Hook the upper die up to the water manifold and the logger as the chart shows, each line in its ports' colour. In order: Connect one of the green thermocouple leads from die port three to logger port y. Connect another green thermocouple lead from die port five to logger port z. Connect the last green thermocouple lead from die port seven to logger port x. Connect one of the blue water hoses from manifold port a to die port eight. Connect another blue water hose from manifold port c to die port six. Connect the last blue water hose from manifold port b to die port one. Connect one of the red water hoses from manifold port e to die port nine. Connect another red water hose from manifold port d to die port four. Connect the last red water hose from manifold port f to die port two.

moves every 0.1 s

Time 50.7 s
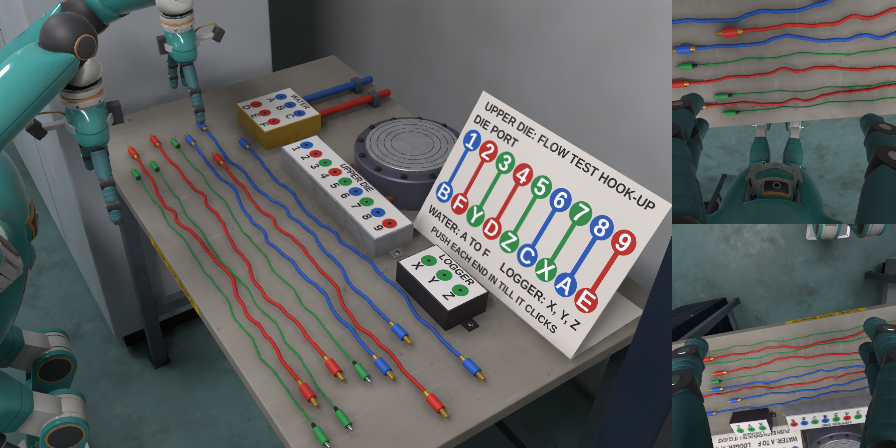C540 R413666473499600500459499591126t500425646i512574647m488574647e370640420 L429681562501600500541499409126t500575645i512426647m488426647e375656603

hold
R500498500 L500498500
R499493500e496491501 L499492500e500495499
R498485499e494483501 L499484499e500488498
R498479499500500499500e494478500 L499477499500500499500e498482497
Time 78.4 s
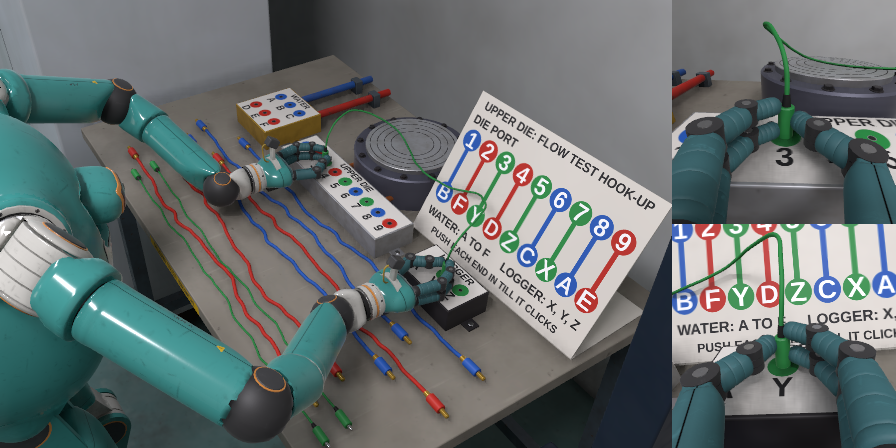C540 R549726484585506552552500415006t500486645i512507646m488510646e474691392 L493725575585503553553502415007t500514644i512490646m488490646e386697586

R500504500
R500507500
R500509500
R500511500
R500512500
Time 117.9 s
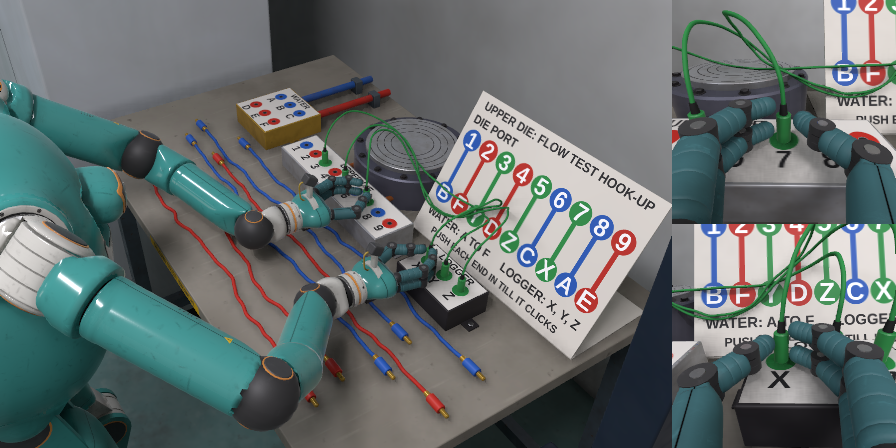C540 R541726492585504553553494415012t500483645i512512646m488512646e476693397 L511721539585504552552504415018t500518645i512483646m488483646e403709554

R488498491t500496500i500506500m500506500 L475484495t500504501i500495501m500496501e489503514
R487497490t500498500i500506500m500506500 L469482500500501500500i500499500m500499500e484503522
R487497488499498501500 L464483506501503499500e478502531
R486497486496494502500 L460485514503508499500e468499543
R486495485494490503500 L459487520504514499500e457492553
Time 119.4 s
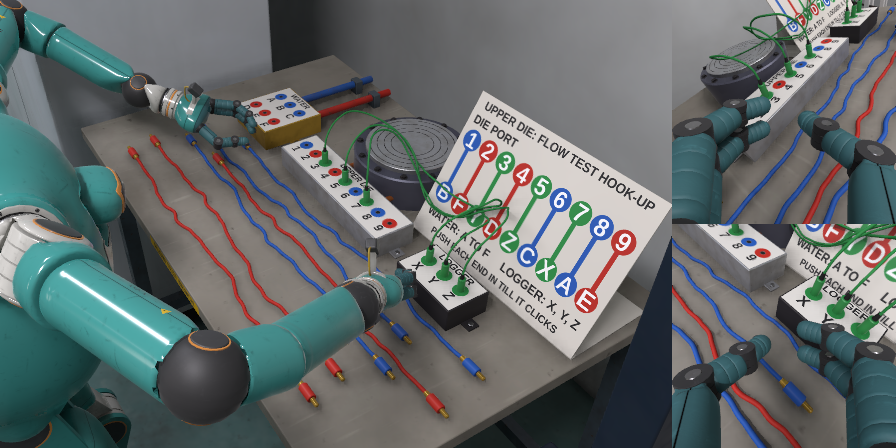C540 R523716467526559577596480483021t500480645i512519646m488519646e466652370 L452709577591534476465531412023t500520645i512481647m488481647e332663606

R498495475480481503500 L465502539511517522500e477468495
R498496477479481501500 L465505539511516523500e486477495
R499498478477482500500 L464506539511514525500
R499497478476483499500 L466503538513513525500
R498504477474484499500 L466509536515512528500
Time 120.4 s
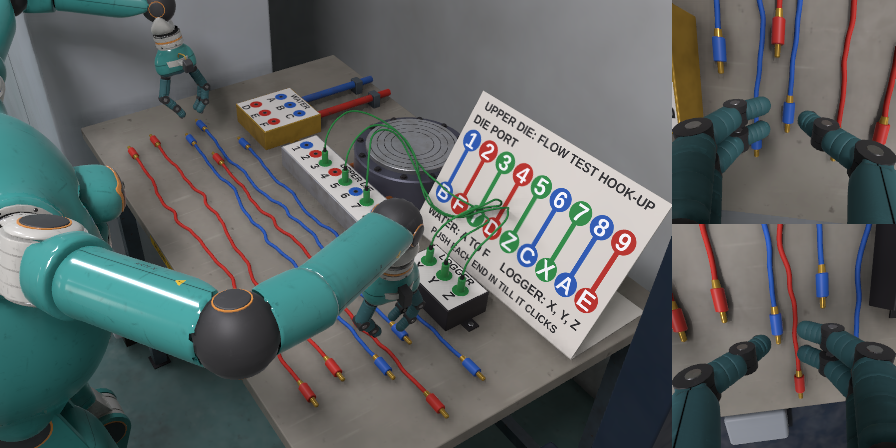C540 R520717444499599511587495549021t500480645i512519646m488519646e473647381 L417716612513599490416506447023t500520645i512481647m488481647e335647605

R500504495486494498500 L493505512513502516500
R500502498491497499500 L497503508508500510500
L499502504504500505500
hold
R500501499
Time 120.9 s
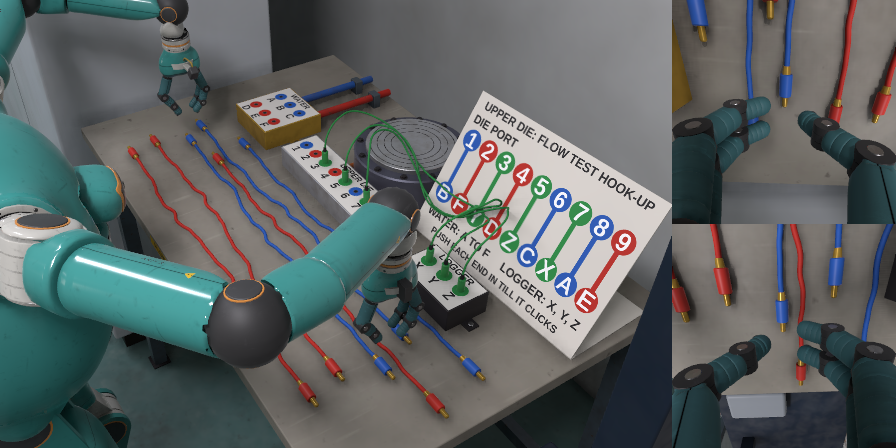C540 R520718443500600500585500553021t500480645i512519646m488519646e476648385 L415717616500600500415500448023t500520645i512481647m488481647e341648606

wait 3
L499500499
hold
hold
L500500500
hold
hold
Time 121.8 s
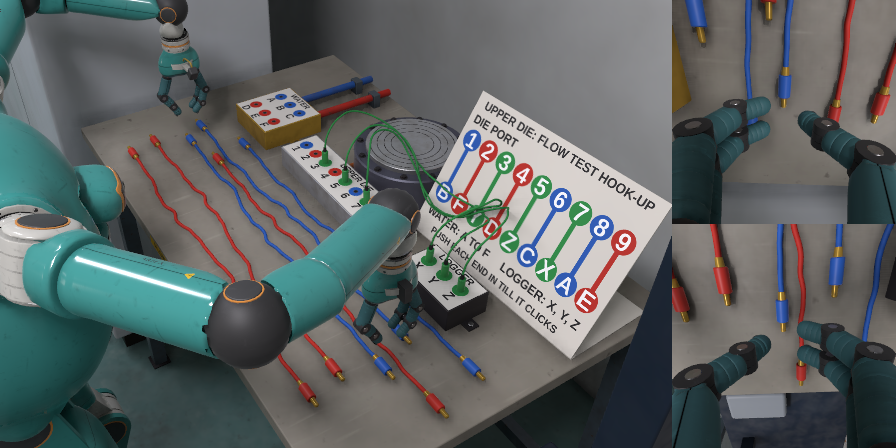C540 R520718443500600500585500553021t500480645i512519646m488519646e476648385 L415717615500600500415500448023t500520645i512481647m488481647e341648606

R497510502 L502510497502500501500
R494521504500501500500 L504520494503500502500
R494527506 L505525492504501503500
R495526506 L505523493504501503500e512506501
R496528504 L502526495e510507501
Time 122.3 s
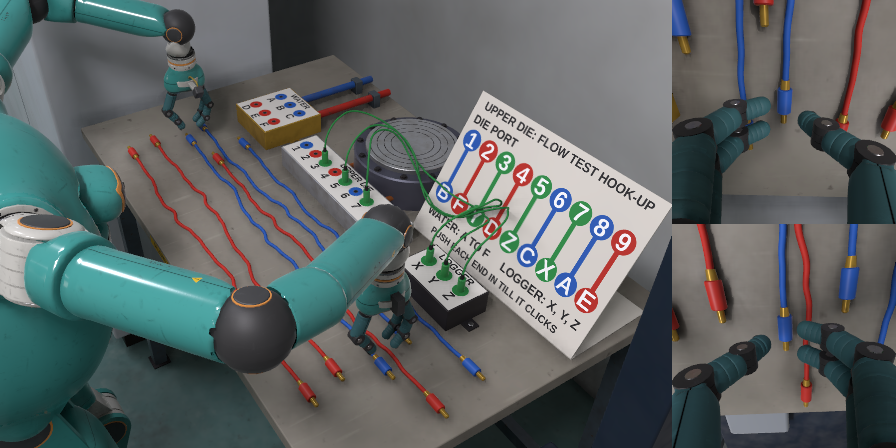C540 R518728445500600500586500552021t500480645i512519646m488519646e477652386 L417727613496600505414500449023t500520645i512481647m488481647e346651606

R498529501 L501527498501500500500
R500521500 L500522500
R500512500 L499516501
R498505499 L499512500
R496502497500501499500 L500510499
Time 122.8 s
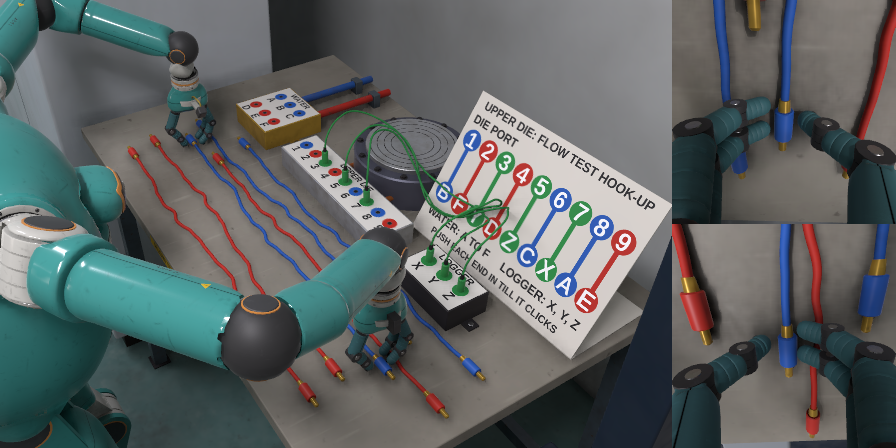C540 R517737445500600500585500552021t500480645i512519646m488519646e478656387 L417737612496600506414500448023t500520645i512481646m488481647e348655607

R497500498497501497500
R499501500494501496500
R500503502495500497500 Li500499501
R500506501
R500505500 Lm500501500
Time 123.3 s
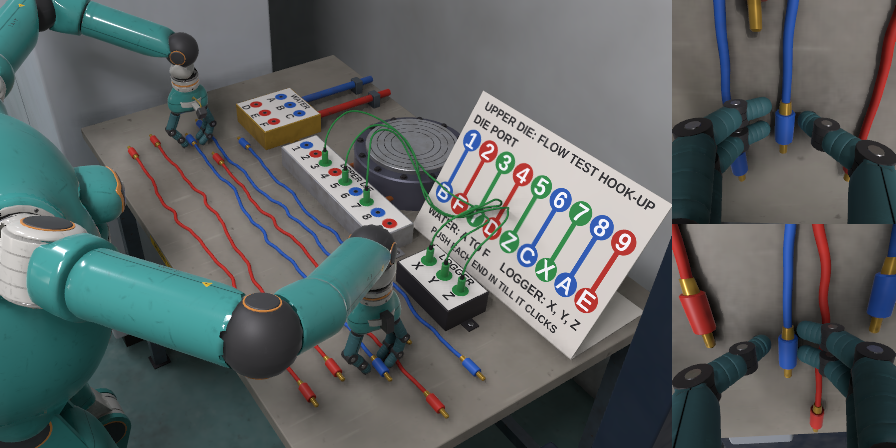C540 R516738444504600494586500551021t500480645i512519646m488519646e478656388 L417737612497600506414501448022t500521645i512482646m488481647e348655607

Lt500497499i500501500m500503499
Rt500499501i500500501 Lt500493498i500504499m500506498
hold
Rt500503501i500497501m500497501 Lt500492497i500506499m500506498
R500504500t500504500i500496500m500496500 Lt500485494i500512497m500512496
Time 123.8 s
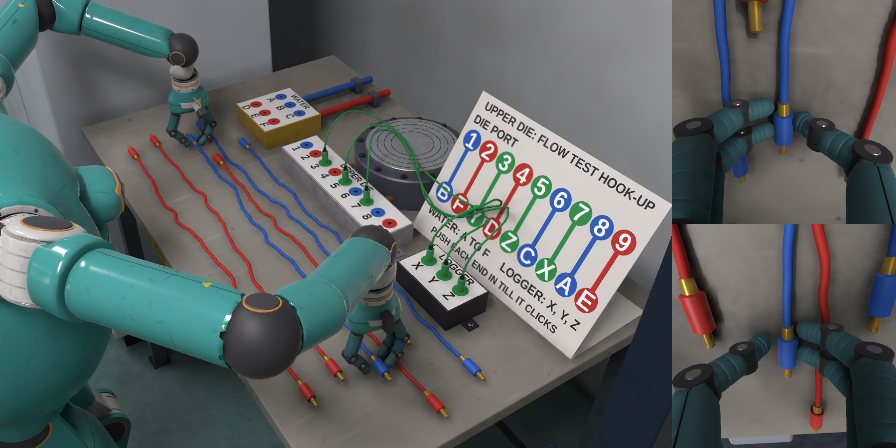C540 R516738444504600494586500551021t500480645i512518646m488519646e478656388 L417738612497600506414501448014t500515643i512484644m488485645e348656607

Rt500505500i500495500 L499504500t500477488i500518493m500520492
Rt500506500i500495500m500495500 Lt500478488i500518493
Ri500495500m500495500 Lt500478489
Rt500505500i500495500m500499500 Lm500519492
Rt500500499i500495500m500501500
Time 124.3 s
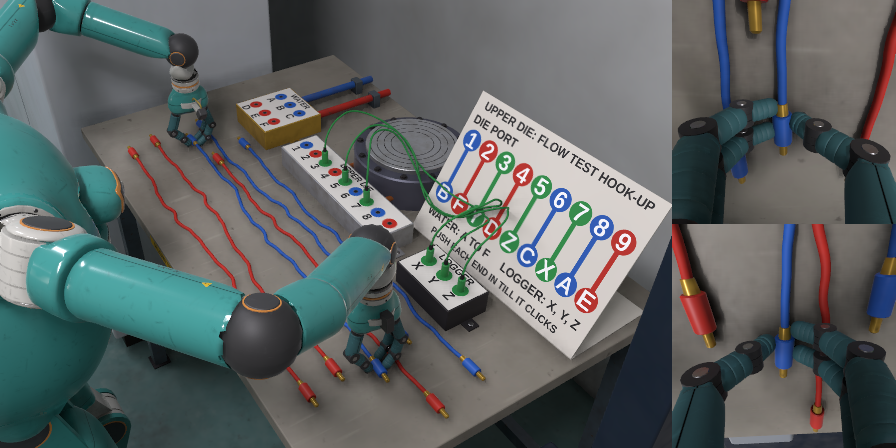C540 R516738444504600494586500551012t500485646i512513647m488515647e478656388 L417738612497600506414501448009t500512643i512487644m488486645e348656607

Rt500506497i500496498m500495498
Rt500517492i500489495m500485494
Rt500527486i500482491m500478490
Rt500529484i500479490m500477489
hold
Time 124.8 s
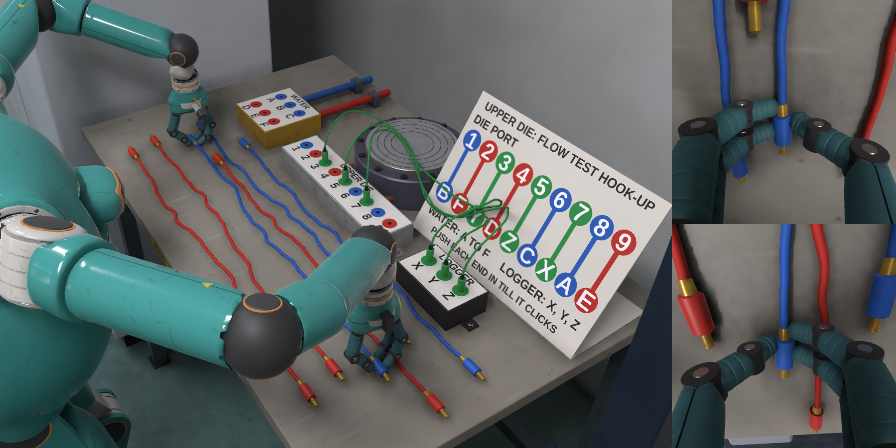C540 R516739444505600494586499551008t500487644i512512646m488514646e478656388 L417738612497600506414501448009t500512643i512487644m488486645e348656607

Rt500527485
hold
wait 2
R499494500e500494501 L499495499
R499484502 L500484499
R499471505500501501500 L502471500500499500500
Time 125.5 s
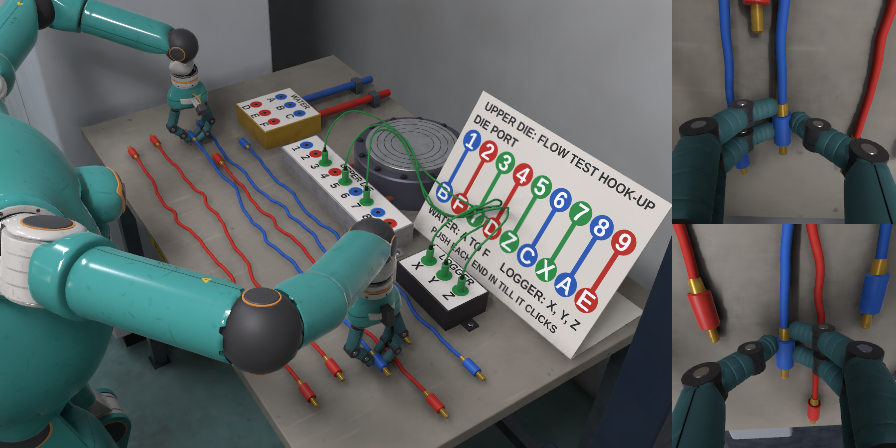C540 R516736445504600494586500551008t500487644i512512646m488514646e478654388 L417735612496600506414500448009t500512643i512487644m488486645e347654607

R498464505501502502500 L502464500499498499500
R498457507504507505500 L503457501496493497500t500478488i500518492m500521491
R499452510508512507500 L503452503493487496500
R499450512510516510500 L503450505490483494500
R498451512511517513500 L504451505489481493500e489483497
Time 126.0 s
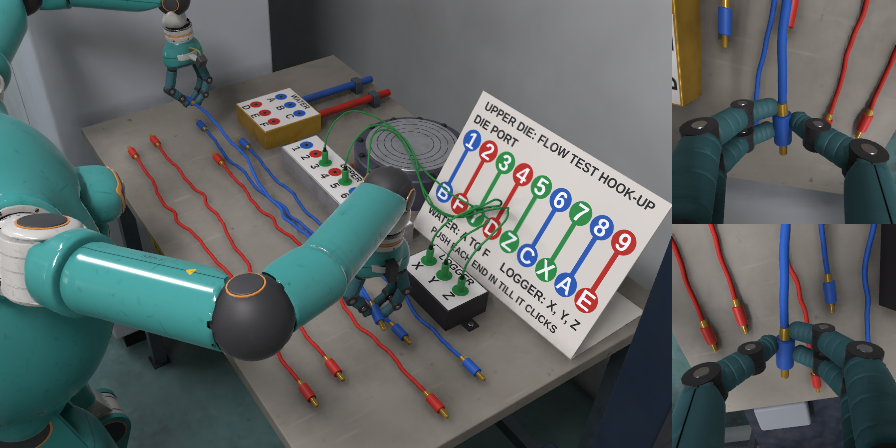C540 R515712450494600505593504537008t500487644i512512646m488514646e477647387 L419711613503600497424500435009t500512643i512487644m488486645e343647606

R497452513513517514500e498489500 L503452506488480492500
R497453514514517515500e498489501 L504453506487481492500
R499453517514516515500 L506453507488482491500
R500458521515515516500 L508458509488483490500
R502463527516513515500 L512462512488485489500
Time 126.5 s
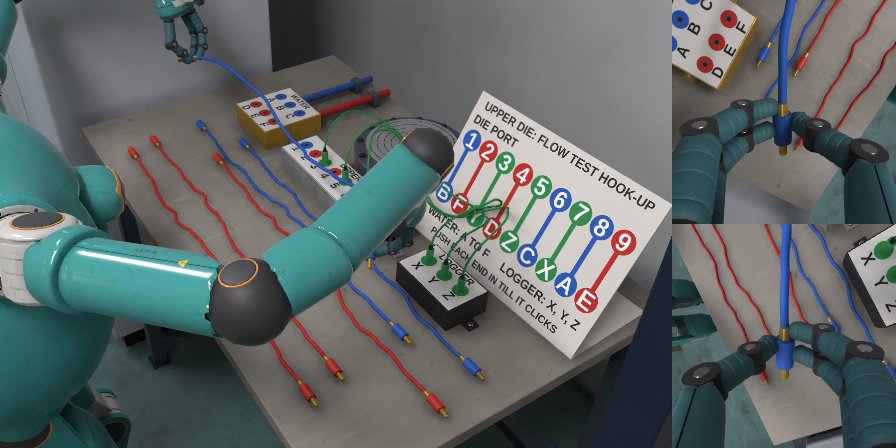C540 R514684461473588538596525509008t500487644i512512646m488514646e476643389 L423684617526594478453492412009t500512643i512487645m488486645e338640604

R504465531516511513500 L516464513489486488500
R506470537516510512500 L521469515491486488500
R508475542517509510500 L524475518493487488500
R510482546517508508500 L528481520495488487500
R512486549518508506500e509508520 L531487521496489487500
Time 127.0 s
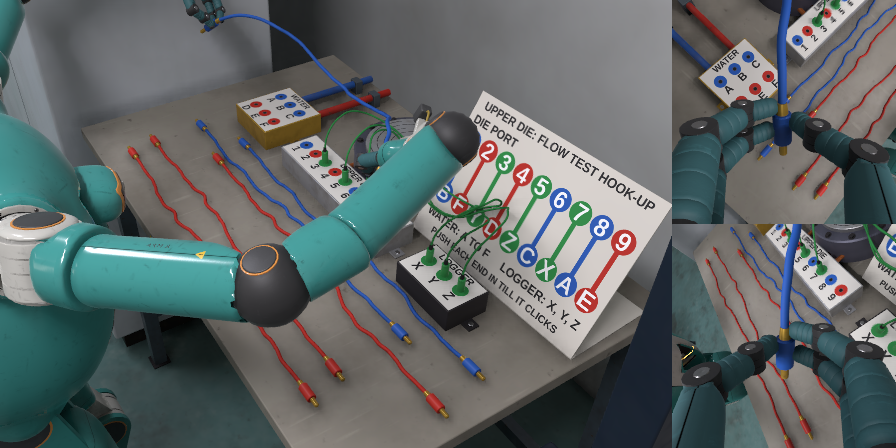C540 R519670484468566567591541504008t500487644i512512646m488514646e481646398 L436669625552581474472487405009t500512643i512487645m488486645e342640604

R514492552518508504500 L533493522497490486500
R515496554518509501500 L535497523498490485500
R515502555518510498500 L535501524500490485500
R515506554519512496500e506528514 L535505523501491484500e511511502
R512510552520513494500 L533510521502491483500
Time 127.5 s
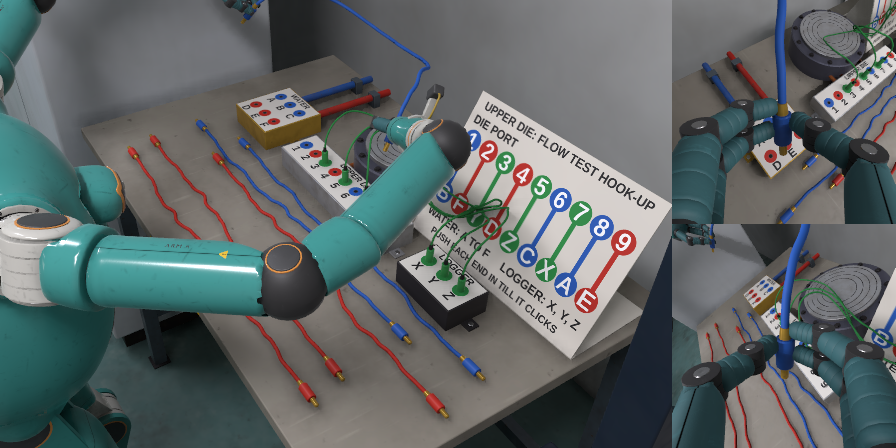C540 R528669513483541590592538500008t500487644i512512646m488514646e485655409 L455668638576563483486491401009t500512643i512487645m488486645e350645605

R510515549519514492500 L531515520502491483500
R505520543518516490500 L526520517503491483500
R500527536516518490500 L520526514503491483500
R494534524515519489500 L512532508503490484500
R489537513513519489500 L505536504503490486500
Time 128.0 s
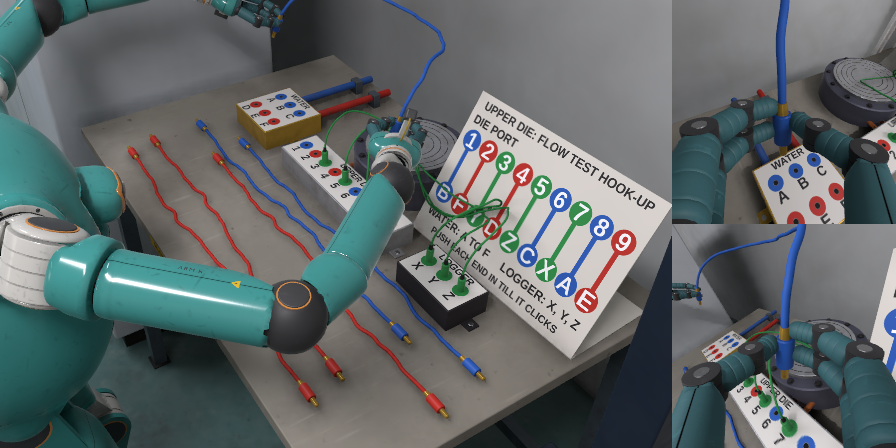C540 R530681531514517598595525482008t500487644i512512646m488514646e485672410 L466679645591541498500497400009t500512643i512487645m488486645e349658607

R484540502510520489500 L499538500503489487500
R482539496508520489500e498506495 L495539497504487488500
R483539493506522489500e499510503 L493540497505485489500
R485542492502525491500e498520513 L494541497505484490500
R489538493498527492500e497526521 L497538497505483490500
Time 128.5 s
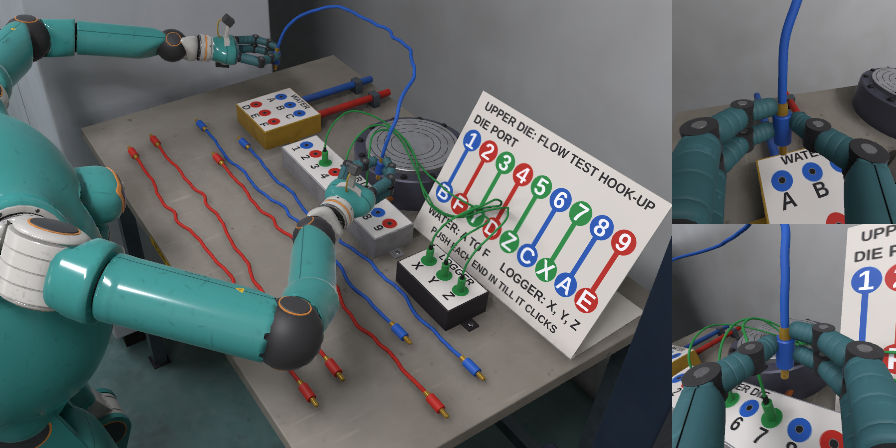C540 R522704529556500583582508444008t500487644i512512646m488514646e484679410 L464702645594519527527502404009t500512643i512487645m488486645e340672606

R493534495495528494500e496529529 L498533497505482491500
R495529498493527497500e496525535 L500530497505483493500
R497523500492524499500 L502523499505485495500
R498515503493517500500 L504517498504489498500
R499510505495510501500 L504513497502494500500
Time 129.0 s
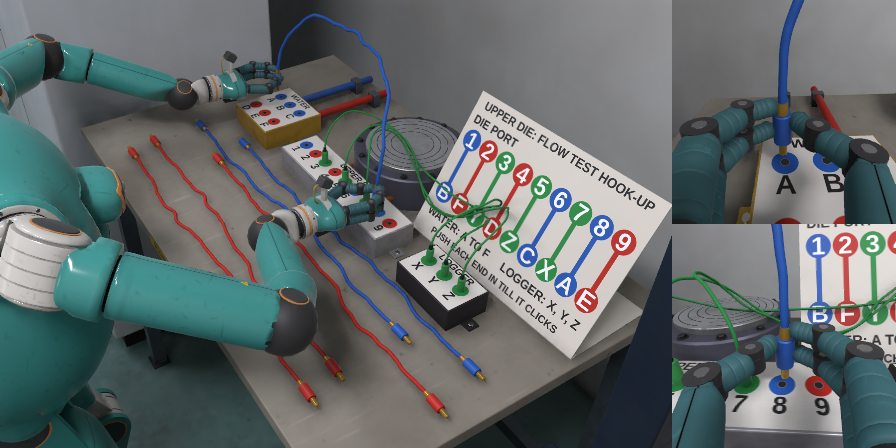C540 R520718528584506554555495416008t500487644i512512646m488514646e481691426 L465715644586508551551506414009t500512643i512487645m488486646e345682605

R499504504 L503506498
L501503499500499500500
R500500500
hold
hold
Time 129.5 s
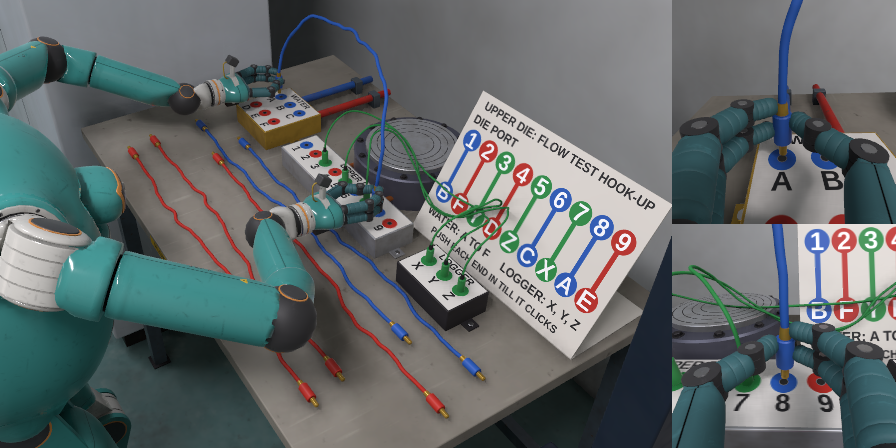C540 R520718528585507552553494415008t500487644i512512646m488514646e481692428 L465716644585508552552506415009t500512643i512487645m488486646e347683604

hold
L500499501
L500498501
hold
hold
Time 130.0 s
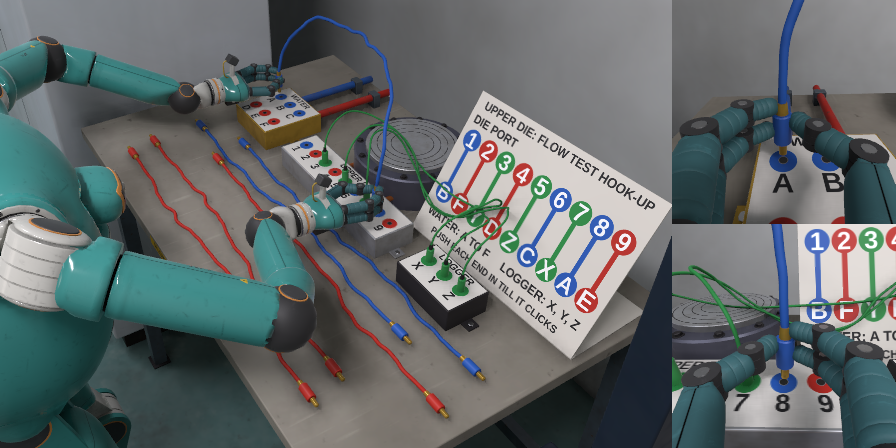C540 R520718528585507553553494415008t500487644i512512646m488514646e481692428 L465716644585508552552506415009t500512643i512487645m488486646e347683604

hold
hold
hold
hold
hold
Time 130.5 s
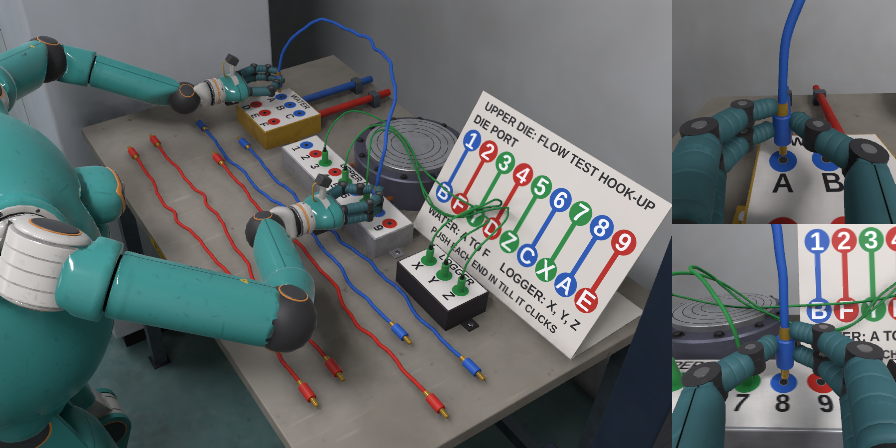C540 R520718528585507553553494415008t500487644i512512646m488514646e481692428 L465716644585508552552506415009t500512643i512487645m488486646e347683604

hold
R502504502 L501503501500500499500
R504508504 L502507502500500498500
R503508504 L501508501
R501505502501500499500 L500506500
R500505500 L500505500
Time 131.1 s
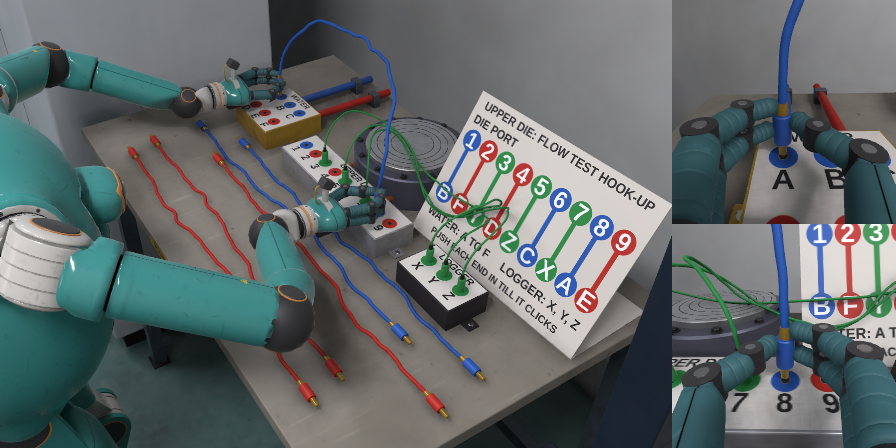C540 R521721529585506553553494415008t500487644i512512646m488514646e480694430 L466718645585506552552506415009t500512643i512487645m488486646e347686603

R500508499500500500500 L500507500
R500508500 L500508500
R500510500 L500510500
R500512500e498503503 L500512499
R500514500 L500515499
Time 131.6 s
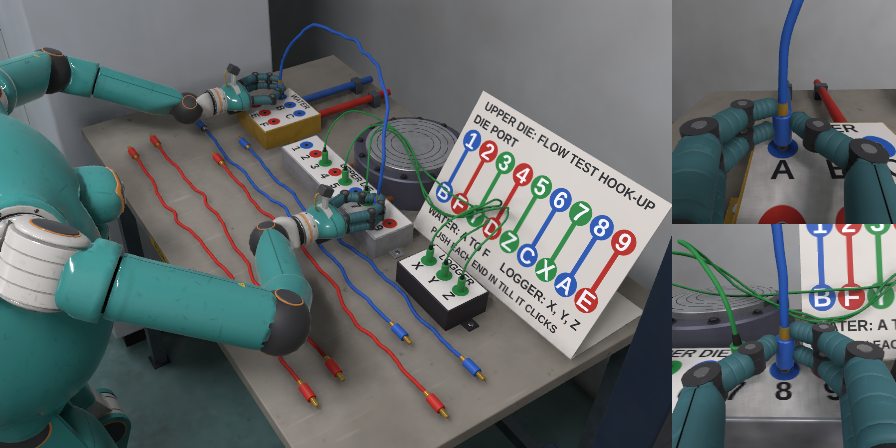C540 R521725529585506553553495415008t500487644i512512646m488514646e479696430 L466722645585506553552506415009t500512643i512487645m488486646e348689602

R500514500 L500514500
R500515500 L500515500
R500514500 L500515500
R500512500 L500512500
hold
